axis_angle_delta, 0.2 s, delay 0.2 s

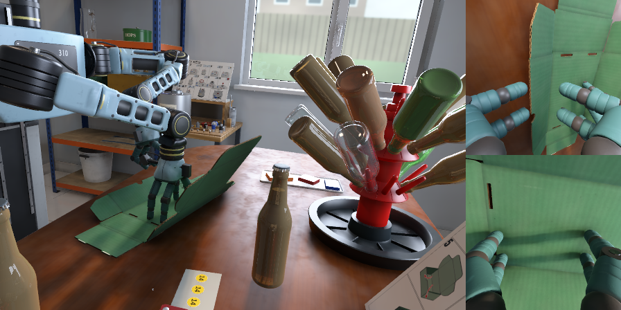R 488 -30 767, -1 -1 -100, 9 100 -1, 108, tips 19 -61 131, 19 62 131, -19 62 131, -19 -62 131. L 382 98 813, 37 -10 -92, 90 -19 38, 34, tips 19 25 110, 19 -25 110, -19 -25 110, -19 25 110. Base. Camera 811 -697 1136, -23 93 -29, 96 26 7

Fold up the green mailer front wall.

right position: -0.3 0.1 -1.5; rotation: -0.12 -0.24 0.96 1.4; gripper: 10.6; thumb: 0.0 0.0 0.0; index: 0.0 -0.1 0.0; middle: 0.0 0.0 0.0; ring: 0.0 0.0 0.0
left position: -0.5 -0.2 0.1; rotation: 0.43 -0.13 0.89 3.4; gripper: 3.4; thumb: 0.0 0.0 0.0; index: 0.0 0.0 0.0; middle: 0.0 0.0 0.0; ring: 0.0 0.0 0.0
base: 0.0 0.0 0.0
